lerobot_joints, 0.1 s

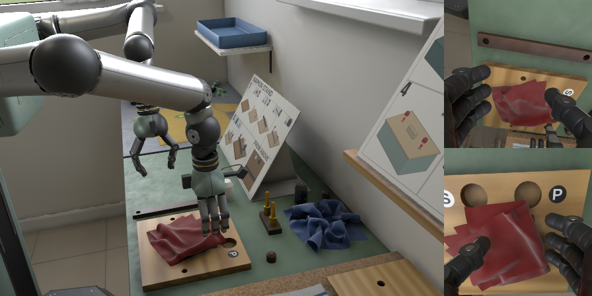R joints 104 37 -125 89 -63 12 -139, 574 -270 89, 0 0 -100, 19 -98 0, 60, tips 0 -40 145, 23 38 147, 0 38 147, -23 38 147. L joints 98 9 -101 105 -67 2 20, 442 -84 151, 3 -21 -98, 97 24 -2, 59, tips 0 39 145, 23 -38 147, 0 -38 147, -23 -38 147. Torso joints 730. Base. Camera 561 -1077 662, 6 90 -43, 99 -9 -6
{"right_j1.pos": 104.1, "right_j2.pos": 36.7, "right_j3.pos": -125.4, "right_j4.pos": 89.5, "right_j5.pos": -63.1, "right_j6.pos": 11.5, "right_j7.pos": -138.8, "right_grip.pos": 47, "right_thumb_x.pos": 0.0, "right_thumb_y.pos": -39.8, "right_thumb_z.pos": 144.7, "right_index_x.pos": 23.0, "right_index_y.pos": 37.8, "right_index_z.pos": 146.5, "right_middle_x.pos": 0.0, "right_middle_y.pos": 37.7, "right_middle_z.pos": 146.6, "right_ring_x.pos": -23.0, "right_ring_y.pos": 37.7, "right_ring_z.pos": 146.5, "left_j1.pos": 97.9, "left_j2.pos": 9.1, "left_j3.pos": -100.7, "left_j4.pos": 104.9, "left_j5.pos": -67.1, "left_j6.pos": 1.9, "left_j7.pos": 20.1, "left_grip.pos": 47, "left_thumb_x.pos": 0.0, "left_thumb_y.pos": 39.2, "left_thumb_z.pos": 145.2, "left_index_x.pos": 23.0, "left_index_y.pos": -38.3, "left_index_z.pos": 146.6, "left_middle_x.pos": 0.0, "left_middle_y.pos": -37.6, "left_middle_z.pos": 146.9, "left_ring_x.pos": -23.0, "left_ring_y.pos": -38.0, "left_ring_z.pos": 146.5, "t1.pos": 730.0, "forward.pos": 0.0, "left.pos": 0.0, "turn_left.pos": 0.0}

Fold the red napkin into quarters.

{"right_j1.pos": 103.9, "right_j2.pos": 36.0, "right_j3.pos": -126.4, "right_j4.pos": 89.5, "right_j5.pos": -61.6, "right_j6.pos": 11.1, "right_j7.pos": -144.5, "right_grip.pos": 44, "right_thumb_x.pos": 0.0, "right_thumb_y.pos": -36.8, "right_thumb_z.pos": 144.7, "right_index_x.pos": 23.0, "right_index_y.pos": 34.8, "right_index_z.pos": 146.5, "right_middle_x.pos": 0.0, "right_middle_y.pos": 34.7, "right_middle_z.pos": 146.6, "right_ring_x.pos": -23.0, "right_ring_y.pos": 34.7, "right_ring_z.pos": 146.5, "left_j1.pos": 97.9, "left_j2.pos": 9.1, "left_j3.pos": -100.7, "left_j4.pos": 104.9, "left_j5.pos": -67.1, "left_j6.pos": 1.9, "left_j7.pos": 20.1, "left_grip.pos": 47, "left_thumb_x.pos": 0.0, "left_thumb_y.pos": 38.9, "left_thumb_z.pos": 145.2, "left_index_x.pos": 23.0, "left_index_y.pos": -38.8, "left_index_z.pos": 146.5, "left_middle_x.pos": 0.0, "left_middle_y.pos": -37.3, "left_middle_z.pos": 147.0, "left_ring_x.pos": -23.0, "left_ring_y.pos": -37.6, "left_ring_z.pos": 146.6, "t1.pos": 730.0, "forward.pos": 0.0, "left.pos": 0.1, "turn_left.pos": 0.0}
